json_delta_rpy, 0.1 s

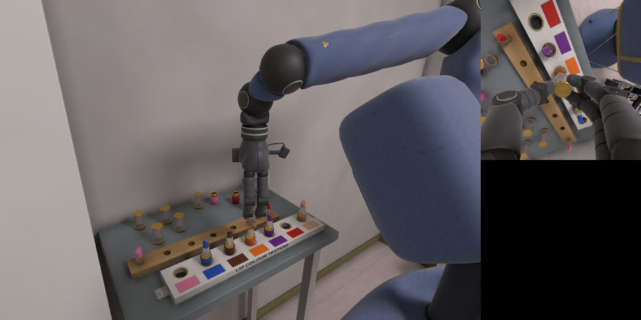R 476 -4 121, -5 2 -100, -95 30 5, 15, tips 0 -20 175, 15 19 177, -15 18 177. Base. Camera -24 258 469, 85 -39 -37, -41 -91 2

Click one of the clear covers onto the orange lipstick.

{"arm": {"position": {"x": 0.0, "y": -0.8, "z": -2.4}, "grip": 0.01}}
